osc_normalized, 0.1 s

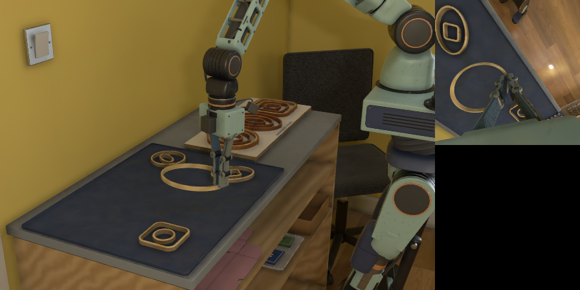R 373 377 87, 0 2 -100, -93 37 0, 5. Base. Camera -189 1521 693, 41 -83 -38, -89 -45 0

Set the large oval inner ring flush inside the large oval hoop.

[0.022, -0.146, 0.001, -0.008, 0.004, 0.000, 1.00, 0.000, 0.000, 0.000]
